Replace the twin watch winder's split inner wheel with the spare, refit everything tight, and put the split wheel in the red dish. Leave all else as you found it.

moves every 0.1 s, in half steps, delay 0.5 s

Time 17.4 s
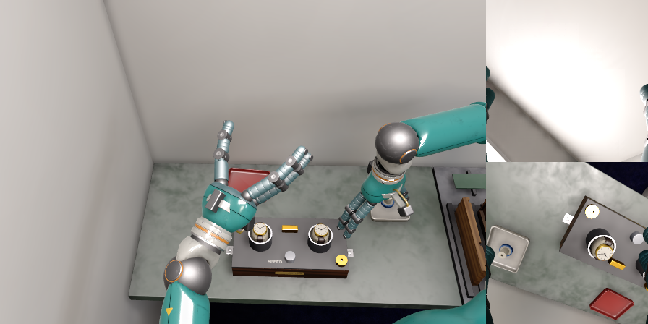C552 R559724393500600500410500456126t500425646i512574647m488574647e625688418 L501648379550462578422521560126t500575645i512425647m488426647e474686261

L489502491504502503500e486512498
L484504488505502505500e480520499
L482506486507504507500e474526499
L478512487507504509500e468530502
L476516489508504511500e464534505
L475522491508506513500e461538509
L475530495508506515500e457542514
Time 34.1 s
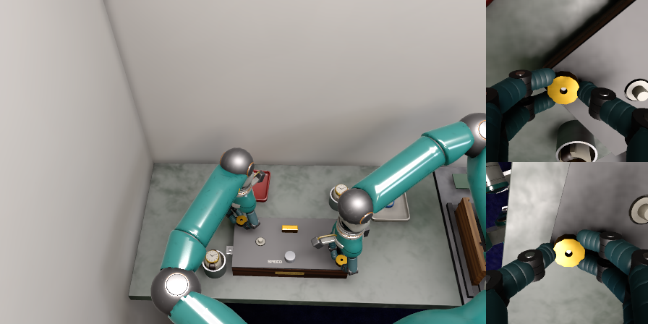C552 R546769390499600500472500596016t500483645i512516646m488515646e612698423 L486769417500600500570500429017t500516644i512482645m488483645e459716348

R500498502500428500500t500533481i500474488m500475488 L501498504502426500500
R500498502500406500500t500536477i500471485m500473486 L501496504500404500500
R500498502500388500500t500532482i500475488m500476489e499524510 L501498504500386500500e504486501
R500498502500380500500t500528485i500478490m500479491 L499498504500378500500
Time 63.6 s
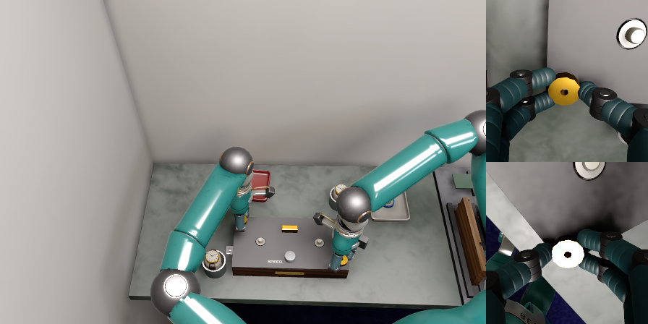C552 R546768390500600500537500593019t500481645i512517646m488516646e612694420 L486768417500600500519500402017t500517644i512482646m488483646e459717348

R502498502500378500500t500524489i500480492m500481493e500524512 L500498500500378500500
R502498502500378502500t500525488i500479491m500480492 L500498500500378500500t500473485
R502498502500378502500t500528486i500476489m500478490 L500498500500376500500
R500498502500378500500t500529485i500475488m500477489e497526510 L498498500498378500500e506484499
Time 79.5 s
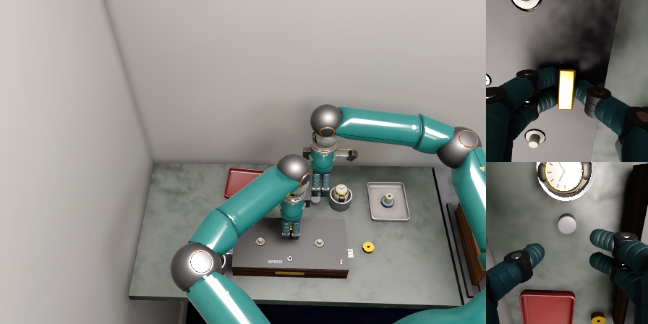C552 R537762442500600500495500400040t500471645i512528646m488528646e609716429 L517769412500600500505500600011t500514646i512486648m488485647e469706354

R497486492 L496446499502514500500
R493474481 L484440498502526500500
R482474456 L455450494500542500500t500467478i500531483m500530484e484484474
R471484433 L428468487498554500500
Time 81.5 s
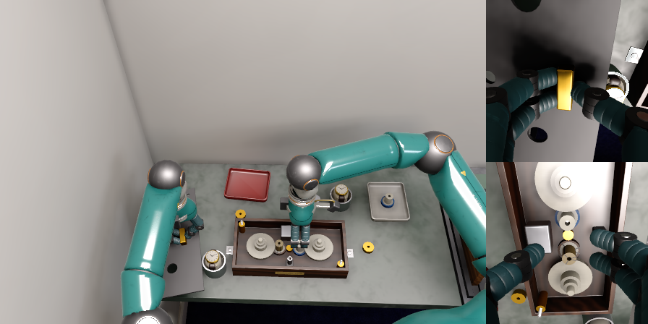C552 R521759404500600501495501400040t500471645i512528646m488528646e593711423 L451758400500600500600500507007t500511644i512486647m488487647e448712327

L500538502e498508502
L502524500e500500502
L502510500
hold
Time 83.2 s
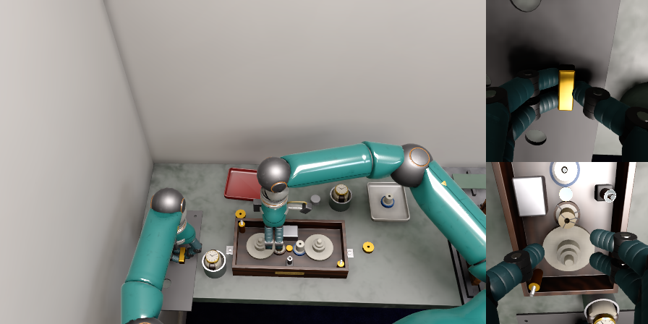C552 R505762405500600500495500400040t500471645i512528646m488528646e578713414 L448781400499600500600501495007t500512645i512487646m488488646e446720325

R500506500
hold
hold
Rt500504500i500497500m500497500
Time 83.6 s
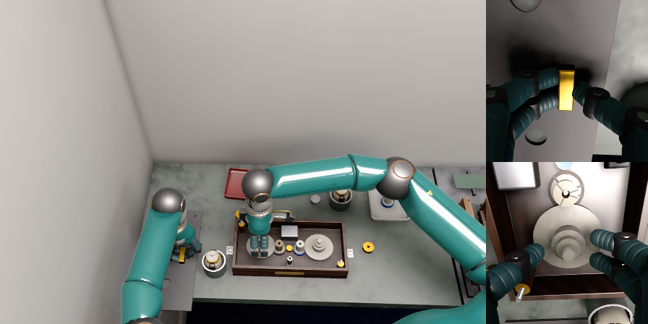C552 R498773406500600500495500400040t500471645i512528646m488528646e572720412 L448781400499600500600501495007t500512645i512487646m488488646e446720325

Ri500496500m500496500
Rt500505500m500496500
Rt500504500i500496500m500496500
Rt500504500i500496500m500496500
Rt500504500m500496500
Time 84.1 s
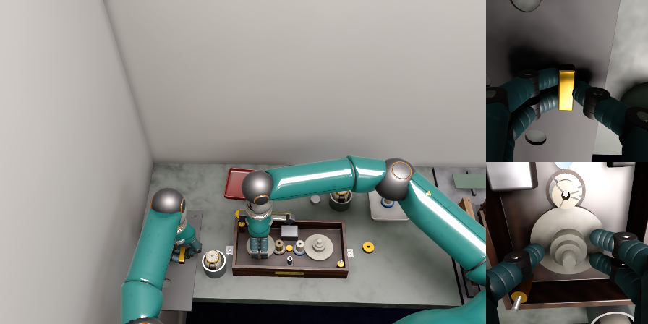C552 R498774406500600499495499400040t500471645i512528646m488528646e572721412 L448781400499600500600501495007t500512645i512487646m488488646e446720325

Rt500499500i500496500m500496500
Rt500499500m500496500 Lt500467479i500530483m500531482
Rt500503499i500499500m500499500
Rt500511497i500496499m500496499
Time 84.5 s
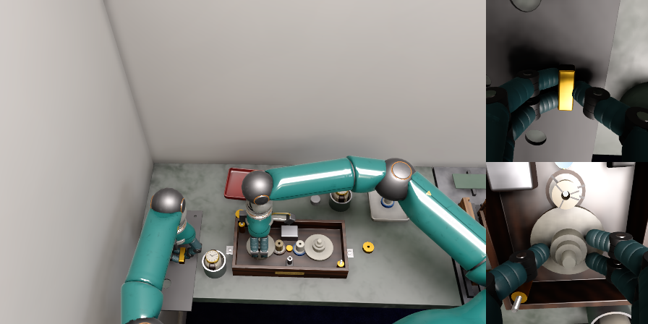C552 R498774406500600499495499400029t500477645i512523646m488523646e572721412 L448781400499600500600501495007t500512645i512487646m488488646e446720325

Rt500516494i500492497m500492497
Rt500517494i500489496m500489496
R500496500i500488496m500488496
R500480498t500510497i500492498m500492498
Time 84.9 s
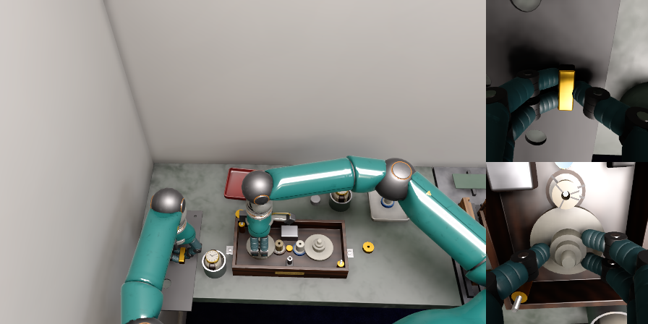C552 R498774406500600499495499400026t500477645i512520646m488519646e572721412 L448781400499600500600501495007t500512645i512487646m488488646e446720325

R502462500
R505448507
R511444519e508466497
R524456545
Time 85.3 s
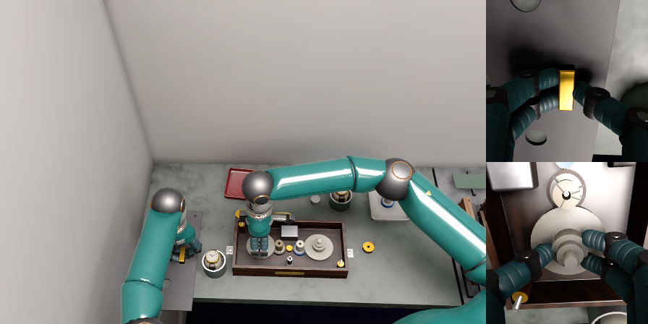C552 R498774406500600499495499400022t500480645i512520646m488519646e572721412 L448781400499600500600501495007t500512645i512487646m488488646e446720325

R538474572t500512496i500490497m500491497
R548490590500500500500t500514495i500489496m500490496
R551502598t500515494i500488496m500488496
R551518594e549512534
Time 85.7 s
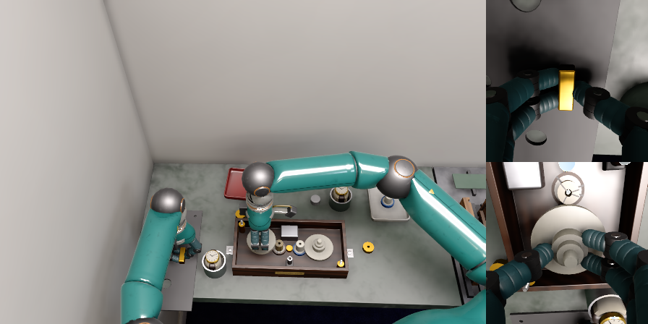C552 R499764407500600499495499400023t500480645i512521646m488519646e573716411 L448781400499600500600501495007t500512645i512487646m488488646e446720325

R546532585i500488496m500489496e542514529
R535548564
R524562543
R513562524
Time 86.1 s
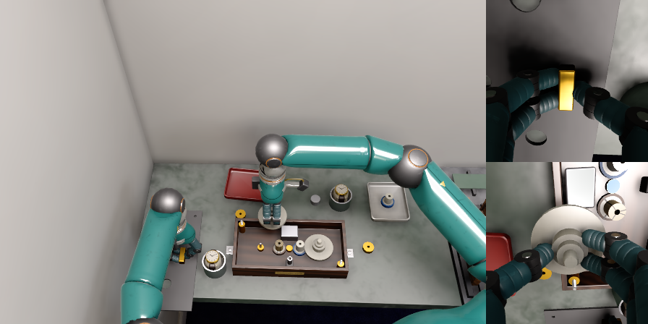C552 R509761425500600499495499400022t500480645i512520646m488519646e582715418 L448781400499600500600501495007t500512645i512487646m488488646e446720325

R505552509
R503538504
R500524500
R500510500
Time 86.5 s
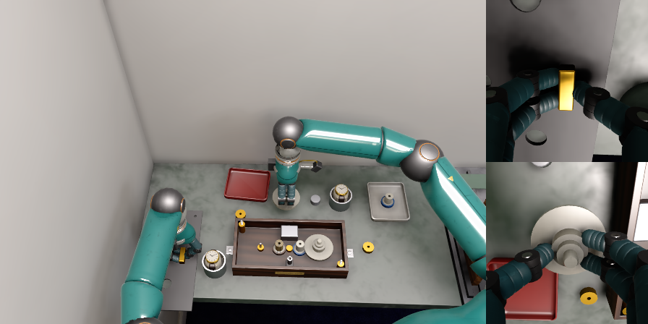C552 R517771439501600499495499400022t500480645i512520646m488519646e589720424 L448781400499600500600501495007t500512645i512487646m488488646e446720325

hold
hold
Rt500508497i500494498m500495498 L500502500t500482492i500516493m500517493
R500502500500502500500t500501500i500499500m500499500 L500500500t500501500i500501500m500501500
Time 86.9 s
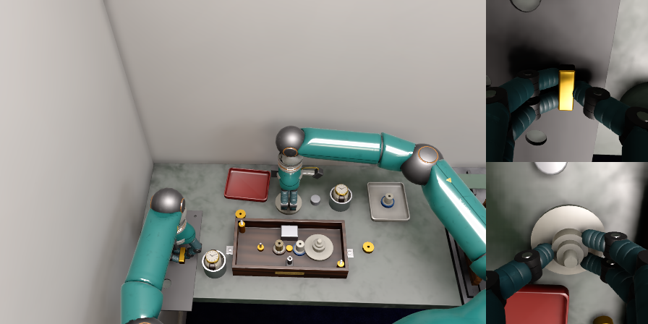C552 R518779441501600499495499400022t500480645i512520646m488519646e590725425 L448781400499600500600501495007t500512645i512487646m488488646e446720325

Rt500499500i500501500m500501500 Lt500501500i500499500m500499500
R498498500500500500500t500498500i500503500m500503500 L500498500t500502500i500497500m500497500
R500484500t500497500i500504500m500504500 L500482500t500502500i500496500m500496500
R500464500t500497500i500504500m500504500 L500462500t500506500i500494500m500493500
R502440500500508500500t500497500i500502500e501464494 L500440500t500506500m500495500e502494500
R508428499500518500500t500497500m500502500e505456493 L502426500e508474501
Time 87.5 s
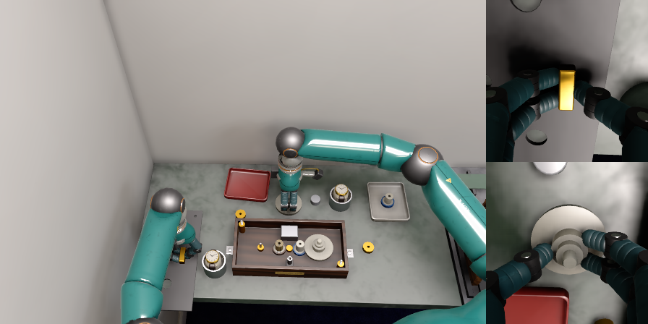C552 R518780441500600499495499400024t500479645i512521646m488519646e590725425 L448781400499600500600501495009t500513645i512487647m488487646e446720325

R532430500500534500500m500502500 L508426499
R559442500500548500500i500501500 L520434501t500501500m500499500
R585456501500552500500 L551456505
R601474501500552498500 L577476506
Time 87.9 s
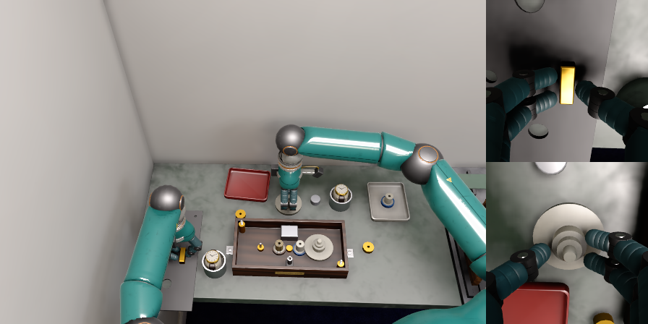C552 R518776441501600499495499400031t500476645i512525646m488523646e590724425 L448777400499600500600501495017t500517646i512483647m488483646e446719325

R609490500500554498500e610486520 L598490507
R609496500498554500500e610486512 L606498508
R607498500498554500500 L608502508
R609502500498554498500 L608500508
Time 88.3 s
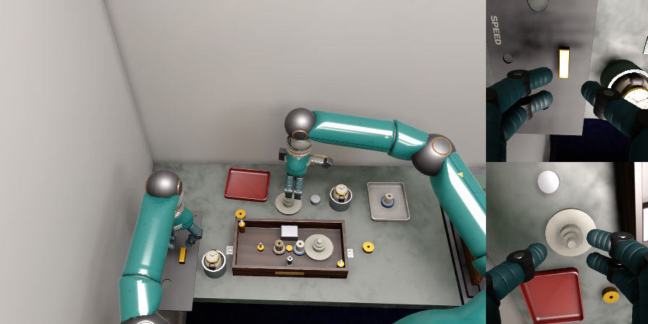C552 R524762441500600500472500404035t500473645i512525646m488525646e597715425 L450762400499600500600501495025t500522646i512479647m488480646e447714326

R609504500498554498500 L608500508e526486541
R607506500498554498500 L608502508e530484544
R599516499500554498500 L602508507e533490548
R587528501500552498500 L592518506e530496544
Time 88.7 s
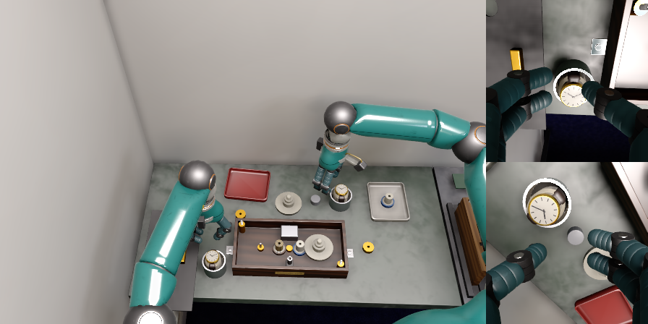C552 R550758441499600500433500426036t500473645i512526646m488526646e626712430 L472759401499600500600501495025t500522646i512479647m488479646e451711332

R564538500498552498500 L571530505
R542542500498552500500 L549536504
R522536501500542500500 L525534503
R510526501500530498500 L510526501
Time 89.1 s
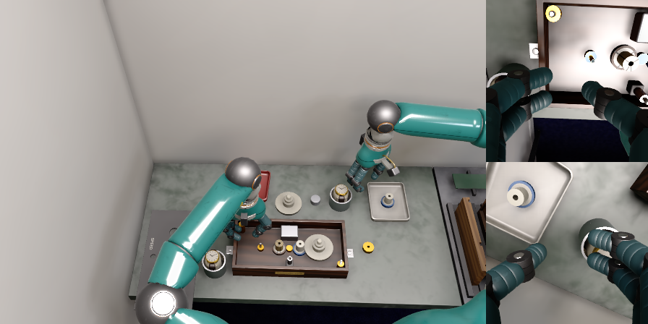C552 R570759440500600500412500453036t500473645i512526646m488526646e643712428 L493759403499600500600501495025t500522646i512479647m488479646e455709339

R500514500500516500500 L502514500
R498506500500506500500
R500500500
hold
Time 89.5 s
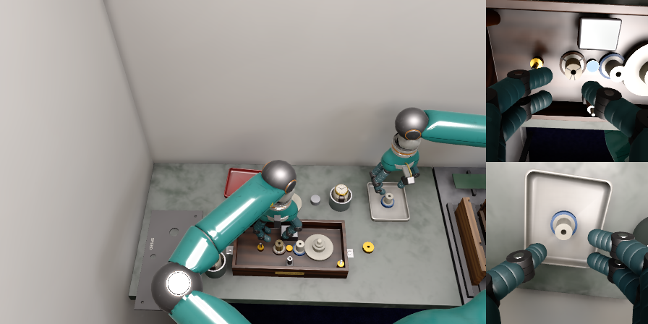C552 R585766440500600500400500490036t500473645i512526646m488526646e657714423 L509764404499600500600501495025t500522646i512479647m488479646e461709347

R500502500t500504500i500497500m500497500 L500504500
R500516498t500505500i500496500m500496500 L500518498
R499530494t500504500i500496500m500496500 L502532498
R497532496i500499500m500499500 L500534498498500498500
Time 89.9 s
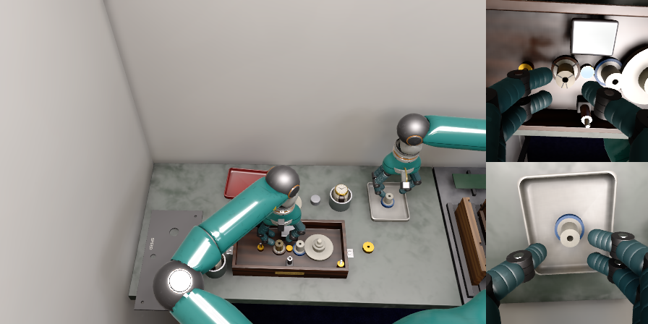C552 R586770440500600500400500505036t500473645i512526646m488526646e658715423 L510768404499600500600501495025t500522646i512479647m488479646e461711348

R498524498t500507498i500495499m500495499 L500526498
R500514498t500502500i500499500m500499500 L500514500
Rt500506498i500495499m500495499
Rt500496501i500501501m500501501 L500500500
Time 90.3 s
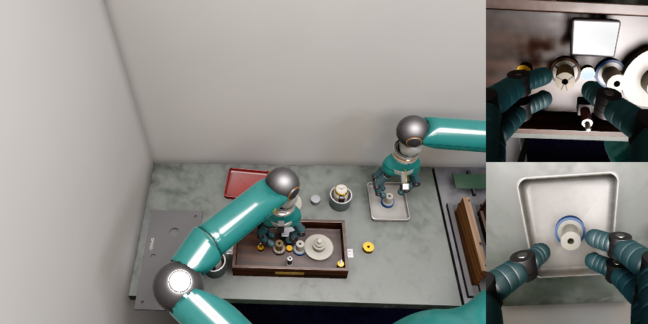C552 R586772440500600500400500505029t500477645i512523646m488523646e658716423 L510770404499600500600501495025t500522646i512479647m488479646e461711348

Rt500496501i500501501
Rt500501501i500498501m500498501 L500500500t500495500i500505500m500504500
Ri500495500m500496500
Rt500504500i500495500m500495500 Lt500495500i500505500m500504500
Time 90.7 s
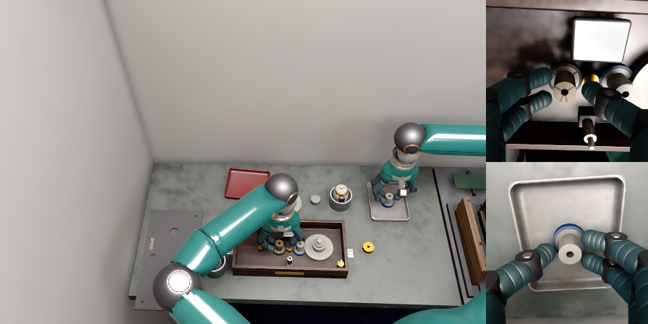C552 R586777439500600500400500505022t500481645i512520646m488520646e658717424 L510775403500600499600500495025t500522646i512479647m488479646e460714349

Rt500504500i500495500m500495500 Lt500495500i500506500m500504500
Rt500504500i500495500m500495500 Lt500495500i500506500m500504500
Rt500504500i500495500m500495500 Lt500499500i500501500m500504501
Rt500501500i500499500m500499500 Lm500505500
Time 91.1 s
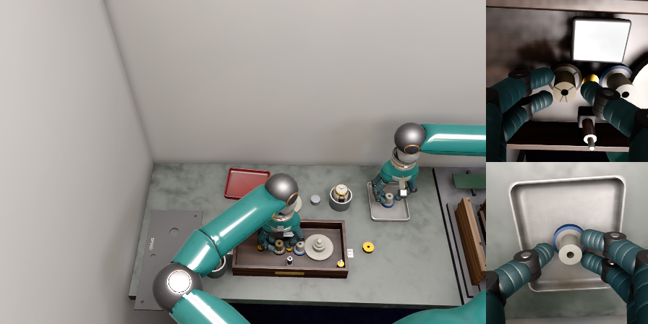C552 R586777439500600500400500505022t500481645i512519647m488519647e658717424 L510775403500600499600500495021t500519646i512481647m488481646e460714349

Rt500504498i500497498m500496498 Lt500496498i500504498m500501499
Rt500509496i500494497m500493497 Lt500492497i500508497m500503498
Rt500511495i500492496m500491496 Lt500490496i500509497m500504497
R500498500i500493498 L500498500t500491497m500505498
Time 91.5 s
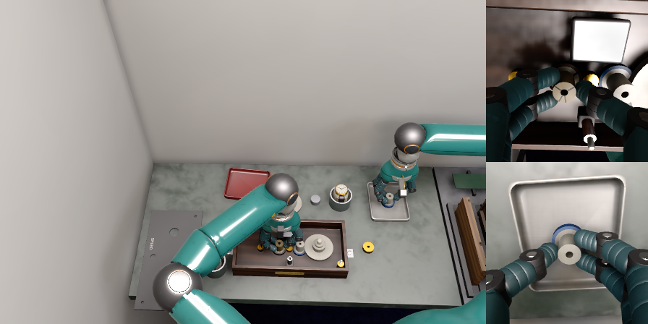C552 R586777439500600500400500505013t500484646i512514647m488515647e658717424 L510775403500600499600500495013t500515646i512486648m488485647e460714349

R500482500 L500482500
R498462500 L500462500500498500500
R487444494m500491497e490474497 L500444502500490500500
R470436486 L497438508500476500500t500492497i500509497e511464494
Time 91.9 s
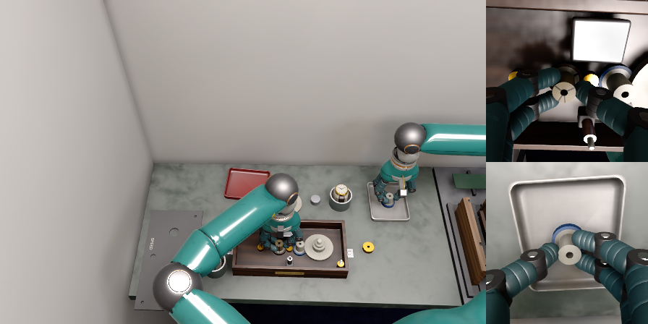C552 R586777439500600500400500505010t500486645i512512646m488514647e658717424 L510775403500600499600500495011t500514645i512486647m488486646e460714349

R442446473 L490446532500452498500m500505498
R422468462 L481462557500430498500t500491497
R414488457 L473482582502420498500
R416500459 L469494599502418498500t500491496i500510497m500506498
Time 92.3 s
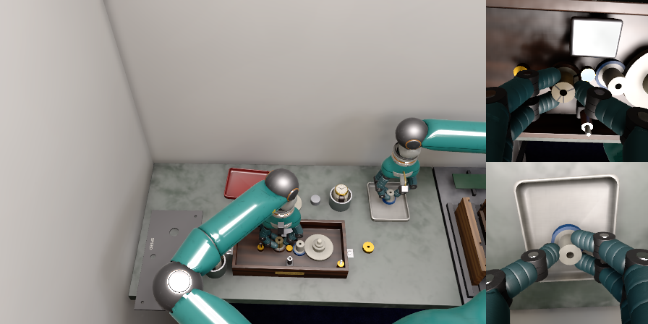C552 R585770439500600500400500505010t500486645i512512646m488513646e657715423 L510768404500600499600500498010t500513645i512486647m488487646e461711348

R429506465e429490509 L468500605502418498500t500490496i500510496
R444506473 L468504605502418500500i500511496m500507498
R463506481 L471510599504418499500
R476504489 L474518590504416501500
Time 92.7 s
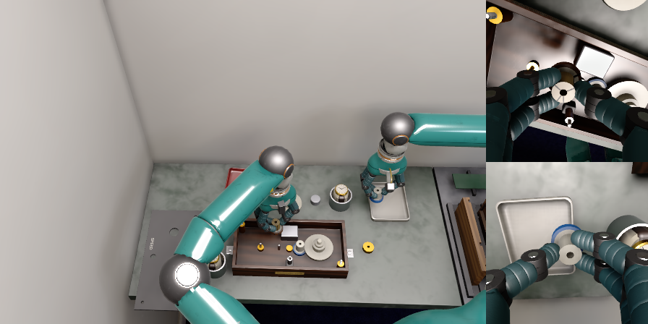C552 R572762433500600500400500505010t500486645i512512646m488513647e648711426 L507759412502600500594498535009t500513645i512487647m488487646e464707350

L479528569504418501500
L486536548504420501500
R500500500 L491534525504434501500
L495526511504452501500
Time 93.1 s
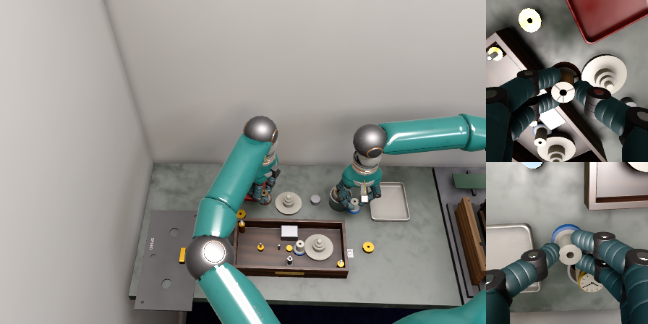C552 R558763426500600500400500505010t500486645i512512646m488513647e633710429 L501760434503600502556497582009t500513645i512487647m488487646e475709361

L499514504502476502500
hold
hold
L500500500500500500500
